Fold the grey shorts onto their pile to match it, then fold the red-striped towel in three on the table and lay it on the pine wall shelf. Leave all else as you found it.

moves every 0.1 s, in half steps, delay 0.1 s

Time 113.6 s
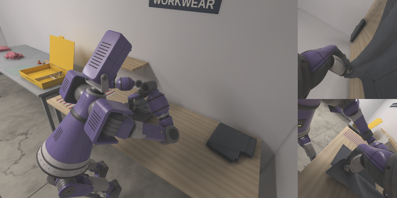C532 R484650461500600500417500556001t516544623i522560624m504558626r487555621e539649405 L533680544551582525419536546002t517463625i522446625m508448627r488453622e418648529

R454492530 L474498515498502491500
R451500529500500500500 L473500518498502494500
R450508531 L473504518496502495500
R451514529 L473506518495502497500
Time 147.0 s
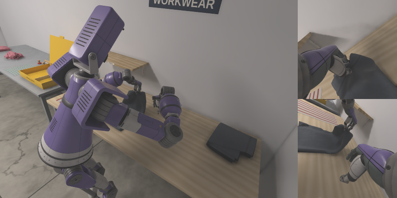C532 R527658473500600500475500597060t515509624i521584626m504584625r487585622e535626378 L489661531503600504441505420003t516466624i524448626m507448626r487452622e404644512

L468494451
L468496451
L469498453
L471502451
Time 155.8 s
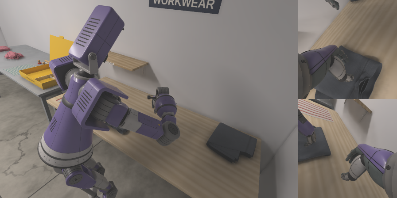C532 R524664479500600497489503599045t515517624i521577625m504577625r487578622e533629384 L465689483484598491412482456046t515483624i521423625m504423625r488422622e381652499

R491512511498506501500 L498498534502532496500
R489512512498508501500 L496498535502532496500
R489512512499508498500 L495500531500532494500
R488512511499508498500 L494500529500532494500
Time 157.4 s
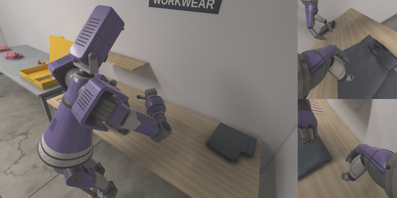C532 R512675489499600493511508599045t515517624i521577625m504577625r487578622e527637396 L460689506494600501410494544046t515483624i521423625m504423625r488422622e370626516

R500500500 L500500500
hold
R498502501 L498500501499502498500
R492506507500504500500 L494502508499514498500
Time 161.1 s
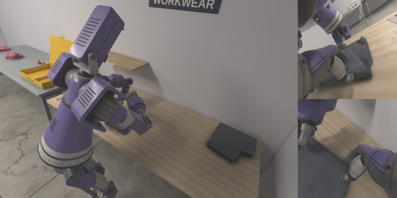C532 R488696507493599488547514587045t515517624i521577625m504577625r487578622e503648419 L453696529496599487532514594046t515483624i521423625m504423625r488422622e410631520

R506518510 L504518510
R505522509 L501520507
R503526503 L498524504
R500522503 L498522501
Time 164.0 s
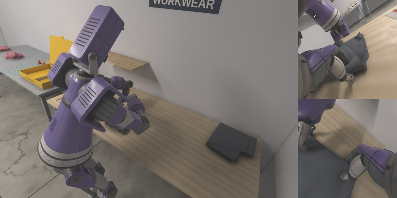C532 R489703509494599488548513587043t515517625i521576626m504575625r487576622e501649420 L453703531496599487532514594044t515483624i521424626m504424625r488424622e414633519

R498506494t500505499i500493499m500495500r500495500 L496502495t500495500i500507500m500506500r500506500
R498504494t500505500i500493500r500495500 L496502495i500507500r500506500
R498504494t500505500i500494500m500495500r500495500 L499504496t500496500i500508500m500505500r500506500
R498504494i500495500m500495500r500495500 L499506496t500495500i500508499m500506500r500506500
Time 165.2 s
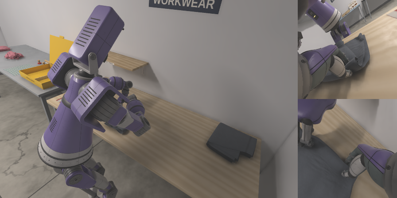C532 R488703506494599488548514587021t515524625i521560626m504560626r487558622e501650418 L452703528496599486532514594016t514470625i521440626m504439626r487444622e411634519

R496506493r500493499 L497504497t501492499r500506500
R499506493i500498500m500494500r500494499 L497506497t502492498i500503499m500503499r500501499
Rm500493499r500494500 L497504497t503481493i499510497m500507498r500501499
Rm500492499r500494500 L497504500501498502500t505471487i499516494m500510496
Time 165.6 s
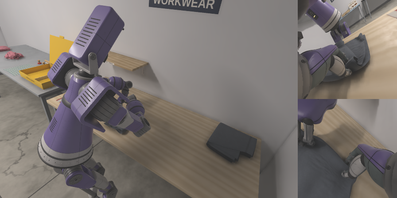C532 R487703505494599488548514587020t516523625i521560626m504556627r487552622e501651417 L452702527496599487532514594012t513467625i521440625m504440625r487446622e410634519

Rt500509499i499494499m500496498r501497499 L497504500t505468485i499517493m501510495
R500504497t501522495i499488496m501493496 Lm501510496
Rt502533489i499482493m501490494r501499499 Lt506471487r501506497
R500506497t503533487i499482492m501489495r500498500
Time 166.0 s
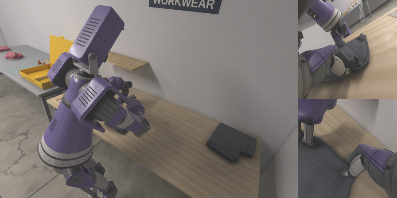C532 R487703505494599488547514587008t516530624i521554625m504552625r488549622e501651417 L452702527496599487531514594006t513462623i521443625m504442625r487444622e409634519

hold
Rt503529488i498485493 Lr501505498
Rt503530488m501490496
Ri499484493
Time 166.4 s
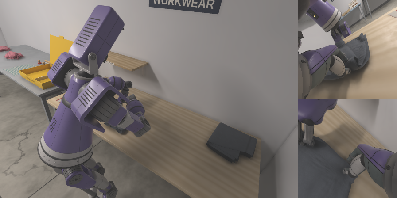C532 R487703505494599488547514587004t516533624i520552624m504550625r487549622e501651417 L452702527496599487531514594006t513463623i521443625m504442625r487445622e409634519

Ri501484493
R500504497t503530487i502483493m502490495 L496502501
R499496496t503531487m502489495 L496496498
R496486493 L493486495
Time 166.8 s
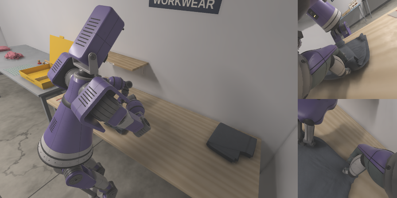C532 R487703505494599488547514587003t516532624i519551624m506549625r487548622e501651417 L452702527496599487531514594005t513462623i521443625m504442625r487445622e409634519

R494472490 L492476491i499516494
R491460484i500484493 L490464485
R490450480500498500500 L489454478500498500500m500510496e461474516
R489444475498496501500 L485446474500496500500i498516493e455468518
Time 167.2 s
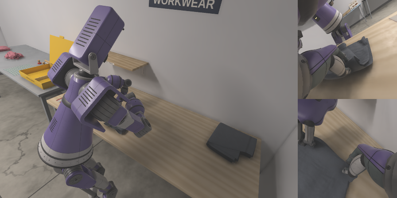C532 R485696502494599488547514587003t517532624i520550625m508549626r487548622e502651416 L451696524496599487531513594005t514462623i522443625m504442625r487445622e404633520

R486442472498494501500t502533486m497488494 L484442469t505471487
R488446471 L485444468498494501500i497517493
R490446474500496500500i498483492 L485444468498494501500
R494444478500494500500i498482492 L488442468497494500500m501510495
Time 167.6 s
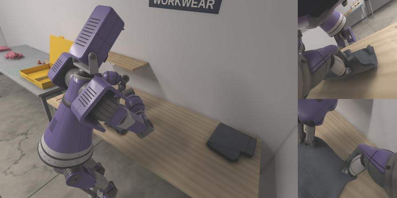C532 R483684497494599488545514588003t517532624i521551625m505549626r487548622e506649414 L448684518496599488528513595004t514462624i521443625m504443626r487445622e395627523

R498444483497490500500t502533486e522480504 L489442470497490500500
R504442486497488500500 L492442470500488500500t505470486
R506442489500486500500t502534486 L498442470500486500500
R509440489500486500500i498481491e538460507 L501440467500486500500
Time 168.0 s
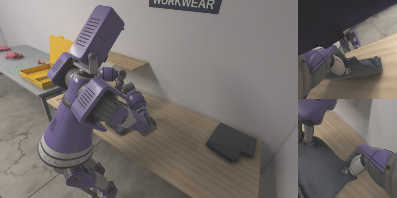C532 R483672493495599487538514591003t517532625i521551626m504549626r487548622e510646414 L446672511497599487522513597004t513462624i520443625m504443625r487445622e387623524

R512440487498486501500e553442506 L502440469497486500500
R515440487498486501500t502534485e552438505 L506440471497486500500
R514438488500486500500e547438502 L509440471498486501500
R513440491500486500500e541438501 L510442472500484500500
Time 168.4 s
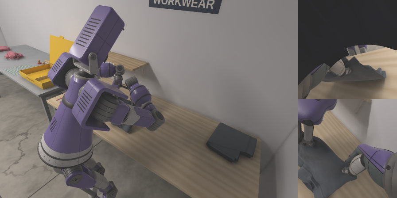C532 R485660491496599487528514595003t518532625i522551626m504549626r487548622e519636415 L447659505498599487512513598004t513462624i520443625m504443625r487445622e383618524

R516440491498482501500e534448499 L512442474500480500500
R517444495498478501500e523460499 L513444475498478501500
R521442503500476500500 L516440475497476500500
R525440507500474500500 L520442474499474498500
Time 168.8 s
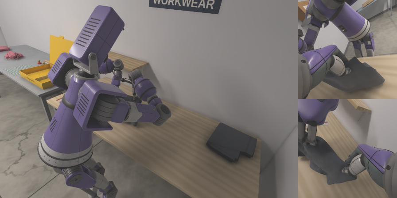C532 R489647489498599486515514598003t518532625i522551626m504549626r487548622e526625415 L449647499500599487498513599004t513462624i520443625m504443625r487445622e381614525

R528444510498474501500 L523444475500474500500
R528446513500476500500 L521446476500476500500
R526454514500480500500 L521454479499478498500
R522460513500482500500 L518462484499482498500
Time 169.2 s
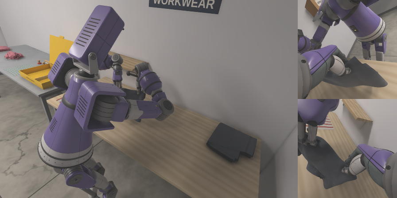C532 R495635492501599486496514599002t519532625i522551626m504549626r487548622e529616416 L454635493503599487478513597004t513462624i520443625m504443625r487445622e381610526

R516472510500488500500 L514472488500488500500
R511482506500492500500 L509482492500492500500
L505492496
R500496500
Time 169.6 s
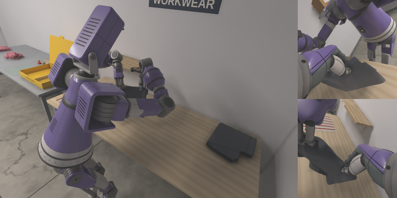C532 R498631493502599486489514598002t519532625i522551626m504549626r487548622e530614417 L457630492504599487472513595004t513462624i520443625m504443625r487445622e382609527

hold
hold
hold
hold
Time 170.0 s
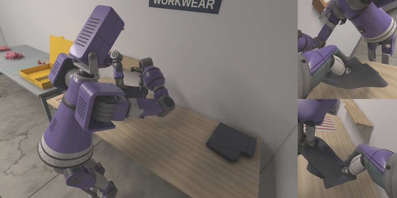C532 R497630493502599486489514598002t519533625i522551626m504549626r487548622e530613417 L457630492504599487472513595004t513462624i520443625m504443625r487445622e383609527

hold
hold
hold
hold
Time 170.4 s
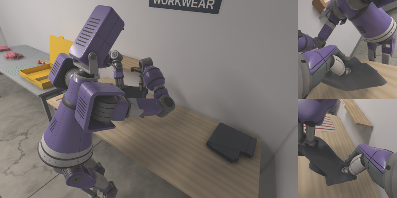C532 R497630493502599486489514598002t519533625i522551626m504549626r487548622e530613417 L457630492504599487472513595004t513462624i520443625m504443625r487445622e382609527

hold
hold
hold
hold
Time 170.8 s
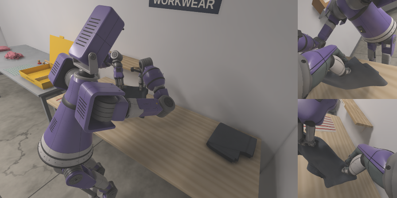C532 R497630493502599486489514598002t519533625i522551626m504549626r487548622e530613417 L457630492504599487472513595004t513462624i520443625m504443625r487445622e382609527

hold
hold
hold
hold
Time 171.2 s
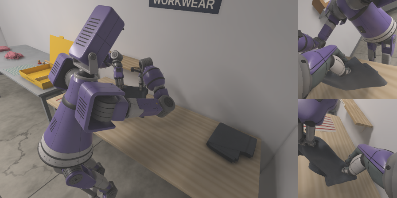C532 R497630493502599486489514598002t519533625i522551626m504549626r487548622e530613417 L457630492504599487472513595004t513462624i520443625m504443625r487445622e382609527

hold
hold
hold
hold
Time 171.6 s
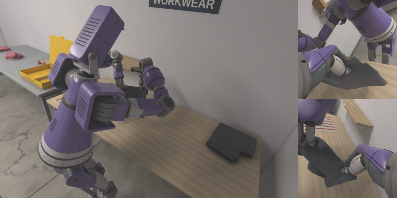C532 R497630493502599486489514598002t519533625i522551626m504549626r487548622e530613417 L457630492504599487472513595004t513462624i520443625m504443625r487445622e382609527

hold
hold
hold
hold
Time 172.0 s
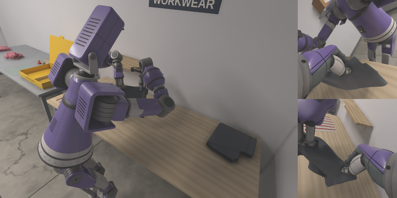C532 R497630493502599486489514598002t519533625i522551626m504549626r487548622e530613417 L457630492504599487472513595004t513462624i520443625m504443625r487445622e382609527

hold
hold
hold
hold
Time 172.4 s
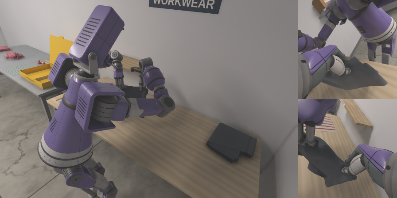C532 R497630493502599486489514598002t519533625i522551626m504549626r487548622e530613417 L457630492504599487472513595004t513462624i520443625m504443625r487445622e382609527

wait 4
B500499500
B501497501
B501494502
B502491503
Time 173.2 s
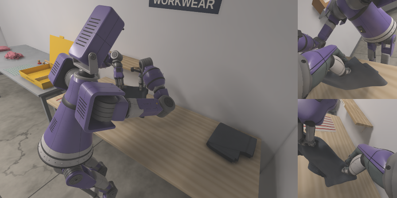C532 R498630493502599486489514598002t519533625i522551626m504549626r487548622e530613417 L457630492504599487472514595004t513462624i520443625m504443625r487445622e383609526

B502489504
B503486506
B504483507
B505481507
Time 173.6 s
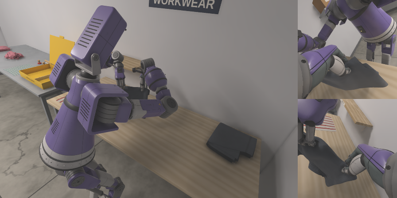C532 R500630491502599486488514598002t519533625i522551626m504549626r487548622e533613416 L459630489504599487471514595004t513462624i520443625m504443625r487445622e385609523

B505479508
B505476509
B505473510
B506471511
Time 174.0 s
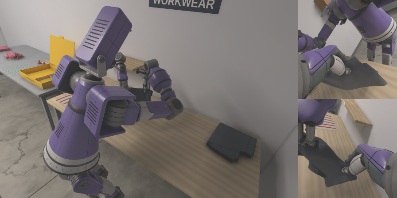C532 R506631488502599486486514598002t519533625i522551626m504549626r487548622e541613413 L465630485505599487469514594004t513462624i520443625m504443625r487445622e390609517

B507470511
R501500502 B507468512
B508466513
B508465514
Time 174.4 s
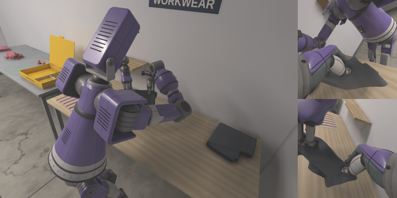C532 R514631483503599486482514597002t519533625i522551626m504549626r487548622e551613409 L473630478505599487465514593004t513462624i520443625m504443625r487445622e397609508

B508463514
B508462514
B509461515
Rt500534485 B509460515
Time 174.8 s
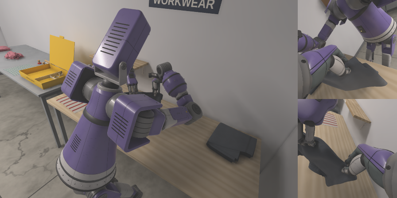C532 R523631477503599486478514597002t519533625i522551626m504549626r487548622e563613405 L483630471506599488462514591004t513462624i520443625m504443625r487445622e405609497

B509460515
B509459515
B510459516
B509459515
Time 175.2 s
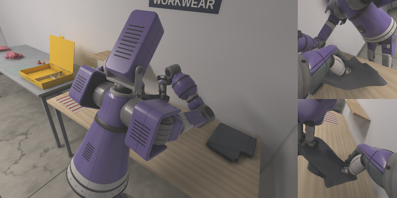C532 R534631471504599486474514596002t519533625i522551626m504549626r487548622e578613401 L494630463506599488458514590004t513462624i520443625m504443625r487445622e415609486

B509459515
B509459515
B509460516
B509460515
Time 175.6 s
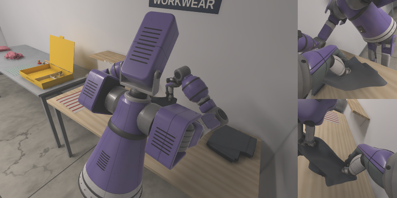C532 R546631465505599487470514594002t519533625i522551626m504549626r487548622e592613397 L506630455507599488454513588004t513462624i520443625m504443625r487445622e426609475

B509462514
B509462514
B508464514
B508465514
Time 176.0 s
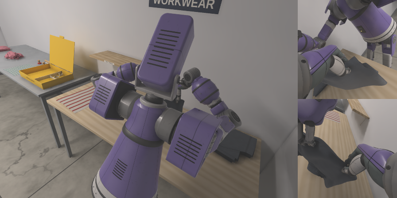C532 R557631460505599487466514593002t519533625i522551626m504549626r487548622e606613394 L517630449507599489450513585004t513462624i520443625m504443625r487445622e437609465

B508466513
B507468512
B506470511
B506472510
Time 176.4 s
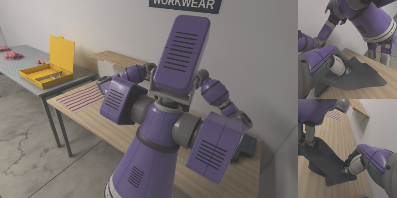C532 R567631457506599487462514592002t519533625i522551626m504549626r487548622e618613393 L528630444508599489447513583004t513462624i520443625m504443625r487445622e447609457

B506474510
B505477509
B505479508
B504482507
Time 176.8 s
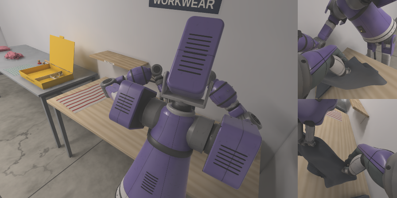C532 R574631454506599487460514590002t519533625i522551626m504549626r487548622e628613392 L536630440508599489444513582004t513462624i520443625m504443625r487445622e454609450

B503484506
B503487505
B502489504
B502492503
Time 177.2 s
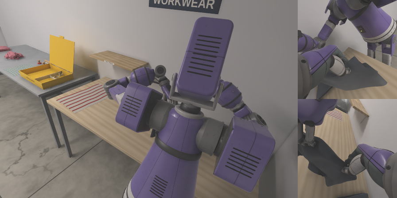C532 R579631452506599487458514590002t519533625i522551626m504549626r487548622e634613391 L541630437508599489443513581004t513462624i520443625m504443625r487445622e459609447

B501494502
hold
hold
hold
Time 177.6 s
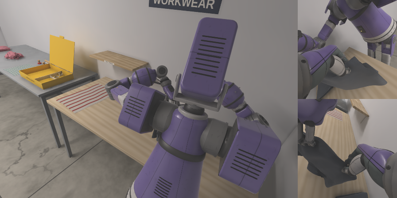C532 R581631452506599487457514589002t519533625i522551626m504549626r487548622e636613391 L543630437508599489442513581004t513462624i520443625m504443625r487445622e461609445

hold
hold
hold
hold
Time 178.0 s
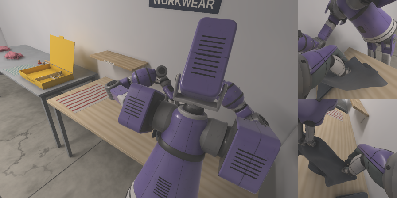C532 R581631452506599487457514589002t519533625i522551626m504549626r487548622e636613391 L543630437508599489442513581004t513462624i520443625m504443625r487445622e461609445

hold
hold
hold
hold
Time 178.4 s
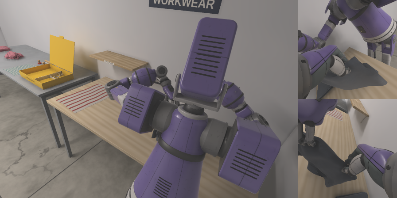C532 R581631452506599487457514589002t519533625i522551626m504549626r487548622e636613391 L543630437508599489442513581004t513462624i520443625m504443625r487445622e461609445

hold
hold
hold
hold
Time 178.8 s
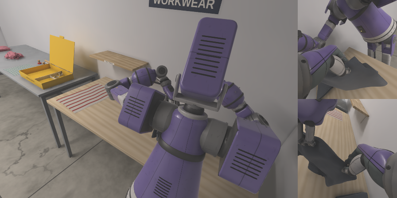C532 R581631452506599487457514589002t519533625i522551626m504549626r487548622e636613391 L543630437508599489442513581004t513462624i520443625m504443625r487445622e461609445

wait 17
R500500500 L500500500
R500514500498500501500e498524505 L500514500498500501500e508530503
R500536500e494554511 L500532500e517570506
R500552500e494576517 L500546500e520594507
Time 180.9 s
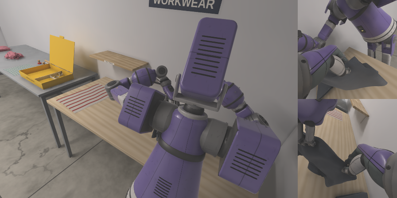C532 R581633452506599487457514589002t519533625i522551626m504549626r487548622e635619392 L543633437508599488442514581004t513462624i520443625m504443625r487445622e463616446

R500544500500500500500e495572519 L500544500e520592507
R500536500e494564522 L499538498e521584509
R500516500502500499500e492544518 L500520500e521564509
R500498500e494518511 L500502500502500499500e515534505
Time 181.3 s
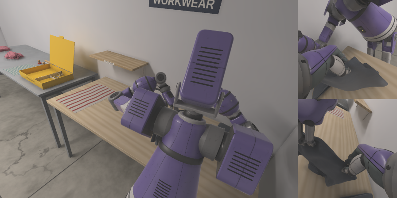C532 R581642452505599486457515589002t519533625i522551626m504549626r487548622e635630394 L543641437508599488442514580004t513462624i520443625m504443625r487445622e466631447

R500494500501500497500 Le507512501
hold
hold
hold
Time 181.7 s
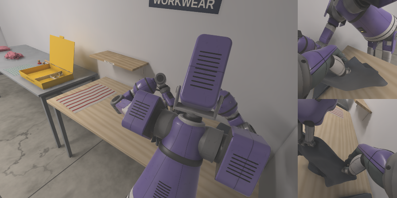C532 R581641452507599487458514589002t519533625i522551626m504549626r487548622e634632396 L543641437508599489442513581004t513462624i520443625m504443625r487445622e468635448

hold
hold
hold
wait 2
R508498499500498500500 L508498499500498500500
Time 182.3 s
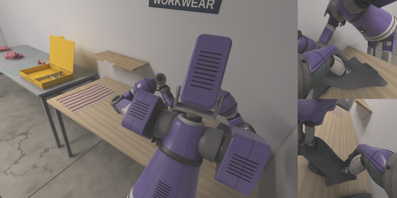C532 R581642452507599487458514589002t519533625i522551626m504549626r487548622e634633396 L543642437508599489442514581004t513462624i520443625m504443625r487445622e468635447

R517496500500496500500e520486490 L518496497499496498500
R528494499500496500500e531476485 L532494494497496499500
R537492500499494498500e530478483 L541492490497494497500
R548490500498492496500 L554490489496492495500
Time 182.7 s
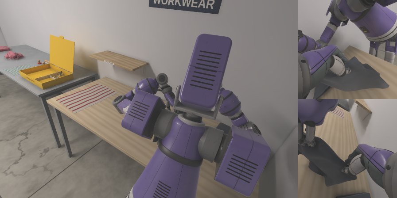C532 R585641452507599487455515588002t519533625i522551626m504549626r487548622e637630394 L548641436509599488441515579004t513462624i520443625m504443625r487445622e471636449

R554488500498490496500 L560488489496490495500
R558488500498490496500 L566488488496490495500
R558488500499490498500 L566488488495490493500
R558488500499490498500 L566488486495488493500
